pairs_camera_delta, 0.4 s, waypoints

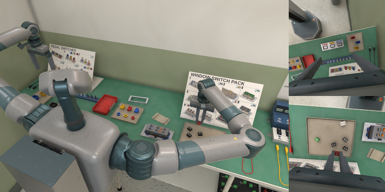R 319 148 1218, 4 76 65, -90 -25 35, 19. L -607 -162 1295, 3 77 64, -91 -25 34, 128. Base. Camera 992, -3 -77 -64

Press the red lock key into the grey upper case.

R: position x=-161 y=+2 z=-6 rotation rx=-0.4 ry=-2.2 rz=-1.2 grip=-8 | L: position x=+0 y=+0 z=+0 rotation rx=+0.1 ry=+0.0 rz=+0.0 | base forward=+0 left=+0 turn_left=+0.0
